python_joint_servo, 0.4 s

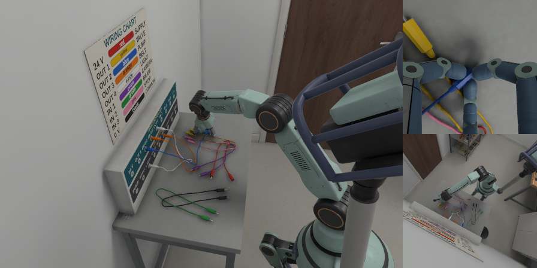R joints 15 27 73 -20 59 137, 568 -242 4, 6 -38 -92, -80 -57 18, 11, tips 0 -14 132, 11 6 131, -12 7 132. Torso joints 89. Base. Camera 131 664 829, 35 -68 -64, -89 -45 -2
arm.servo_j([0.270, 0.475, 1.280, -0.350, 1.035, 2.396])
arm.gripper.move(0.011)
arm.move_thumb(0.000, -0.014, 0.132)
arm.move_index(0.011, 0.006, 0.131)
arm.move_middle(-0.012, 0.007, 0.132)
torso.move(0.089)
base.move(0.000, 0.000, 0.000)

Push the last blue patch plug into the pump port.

arm.servo_j([0.278, 0.481, 1.270, -0.348, 1.036, 2.387])
arm.gripper.move(0.024)
arm.move_thumb(0.000, -0.021, 0.133)
arm.move_index(0.018, 0.010, 0.133)
arm.move_middle(-0.018, 0.011, 0.133)
